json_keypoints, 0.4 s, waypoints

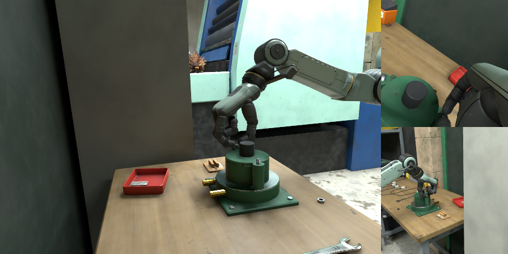R 696 34 915, -1 11 -99, 99 11 0, 0, tips 22 41 128, 24 68 131, 8 53 79, -13 50 71. Camera 896 643 1110, -14 -97 -21, -99 15 -5
{"arm": {"points": [697.4, 21.7, 1034.4, 686.1, 33.3, 915.0, 706.3, 35.4, 915.1], "thumb": [22.4, 41.0, 128.2], "index": [24.4, 68.0, 130.5], "middle": [8.3, 52.8, 78.8], "ring": [-13.3, 49.8, 70.8]}}

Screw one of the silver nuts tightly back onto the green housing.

{"arm": {"points": [690.0, 22.0, 1033.3, 685.6, 37.9, 914.0, 704.4, 28.9, 913.9], "thumb": [22.8, 48.0, 125.1], "index": [25.5, 60.7, 126.7], "middle": [8.3, 53.3, 76.3], "ring": [-13.3, 50.9, 67.4]}}
